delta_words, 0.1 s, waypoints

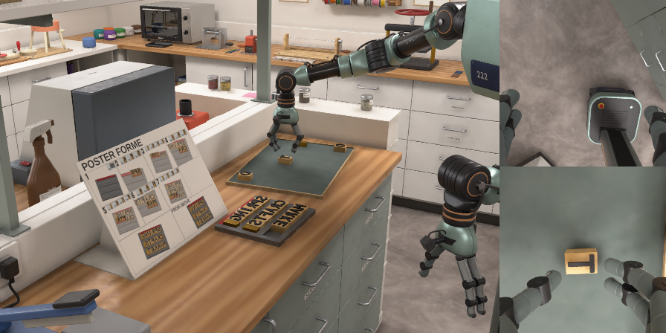R 122 694 1996, 0 100 0, -90 1 44, 45, tips 0 -31 145, 12 30 146, -12 30 147. L 391 653 1036, 0 100 0, -41 0 91, 126, tips 0 75 145, 12 -74 147, -12 -74 147. Base. Camera 760, 0 36 93, 100 0 0

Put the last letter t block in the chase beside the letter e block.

R down 6 near 1 open 2t500498500i500502500m500502500 L right 0 tipaway 0 B500499500
